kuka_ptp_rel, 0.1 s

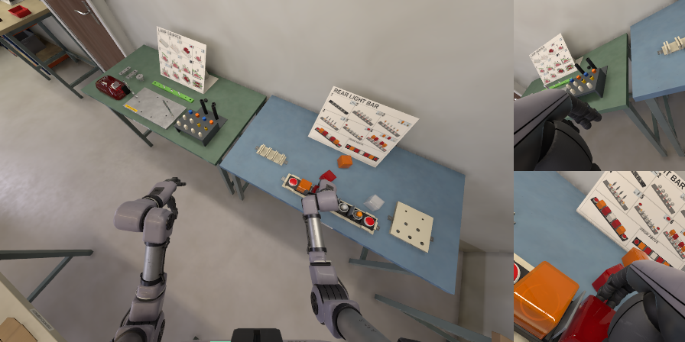R joints 0 -2 85 -23 -55 38, 478 -309 57, 0 0 -100, 86 -50 0, 55, tips 14 11 124, 24 81 125, 5 81 125, -12 43 56, -28 40 50. L joints -10 14 132 10 -84 10, 400 309 232, 0 0 -100, -100 0 0, 96, tips 15 12 123, 26 -105 124, 5 -106 125, -16 -106 122, -40 -102 103. Torso joints 652. Base. Head 0 66. Camera 220 0 892, 41 0 -91, 0 -100 0

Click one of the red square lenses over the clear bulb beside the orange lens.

R: PTP_REL {A1 -0.07, A2 0.05, A3 2.28, A4 0.59, A5 -2.03, A6 -1.01}
R: GRIP(63.7)
R: SET_thumb({thumb_x 0.0, thumb_y -4.2, thumb_z 0.0})
R: SET_index({index_x 1.0, index_y 4.3, index_z 0.1})
R: SET_middle({middle_x 0.0, middle_y 4.3, middle_z -0.2})
R: SET_ring({ring_x -0.1, ring_y -1.0, ring_z 2.1})
R: SET_little({little_x -0.2, little_y -1.1, little_z 2.1})
